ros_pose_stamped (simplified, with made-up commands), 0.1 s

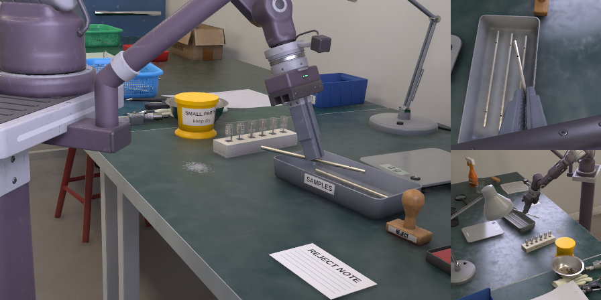R 459 -291 75, -12 -37 -92, -96 29 0, 6. Camera -510 -431 373, 91 28 -30, 31 -95 4
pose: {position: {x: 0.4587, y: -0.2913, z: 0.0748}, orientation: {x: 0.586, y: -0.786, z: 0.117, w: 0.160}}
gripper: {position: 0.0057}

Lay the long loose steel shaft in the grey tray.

pose: {position: {x: 0.4784, y: -0.3248, z: 0.0718}, orientation: {x: 0.514, y: -0.834, z: 0.106, w: 0.169}}
gripper: {position: 0.0000}
